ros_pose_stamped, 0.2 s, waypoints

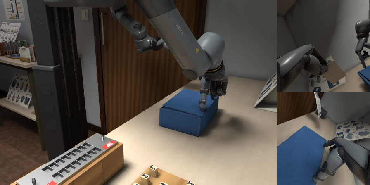R 568 -85 85, 0 1 -100, 33 94 1, 71, tips 17 -13 122, 29 106 124, 6 43 75, -13 40 67. L 438 150 211, 82 -20 -53, -52 12 -85, 0, tips 17 -36 123, 24 -49 124, 6 -49 125, -13 -47 121. Base. Camera 577 -831 376, -32 88 -34, 94 33 -1
right_pose: {position: {x: 0.5681, y: -0.0854, z: 0.0852}, orientation: {x: -0.167, y: -0.986, z: -0.003, w: 0.003}}
right_gripper: {position: 0.0708}
right_thumb: {thumb_x: 0.0172, thumb_y: -0.0127, thumb_z: 0.1216}
right_index: {index_x: 0.0290, index_y: 0.1058, index_z: 0.1235}
right_middle: {middle_x: 0.0056, middle_y: 0.0434, middle_z: 0.0751}
right_ring: {ring_x: -0.0131, ring_y: 0.0400, ring_z: 0.0665}
left_pose: {position: {x: 0.4376, y: 0.1497, z: 0.2113}, orientation: {x: -0.544, y: 0.686, z: -0.381, w: 0.297}}
left_gripper: {position: 0.0000}
left_thumb: {thumb_x: 0.0170, thumb_y: -0.0363, thumb_z: 0.1232}
left_index: {index_x: 0.0237, index_y: -0.0495, index_z: 0.1244}
left_middle: {middle_x: 0.0056, middle_y: -0.0490, middle_z: 0.1251}
left_ring: {ring_x: -0.0126, ring_y: -0.0474, ring_z: 0.1213}
base: {forward: 0.0000, left: 0.0000, turn_left: 0.000}

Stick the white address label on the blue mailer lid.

right_pose: {position: {x: 0.5672, y: -0.0852, z: 0.0801}, orientation: {x: -0.167, y: -0.986, z: -0.003, w: 0.002}}
right_gripper: {position: 0.0709}
right_thumb: {thumb_x: 0.0171, thumb_y: -0.0127, thumb_z: 0.1216}
right_index: {index_x: 0.0294, index_y: 0.1059, index_z: 0.1237}
right_middle: {middle_x: 0.0056, middle_y: 0.0434, middle_z: 0.0750}
right_ring: {ring_x: -0.0131, ring_y: 0.0401, ring_z: 0.0665}
left_pose: {position: {x: 0.4374, y: 0.1501, z: 0.2112}, orientation: {x: -0.544, y: 0.686, z: -0.381, w: 0.297}}
left_thumb: {thumb_x: 0.0179, thumb_y: -0.0438, thumb_z: 0.1211}
left_index: {index_x: 0.0237, index_y: -0.0448, index_z: 0.1226}
left_middle: {middle_x: 0.0056, middle_y: -0.0466, middle_z: 0.1239}
left_ring: {ring_x: -0.0128, ring_y: -0.0473, ring_z: 0.1213}
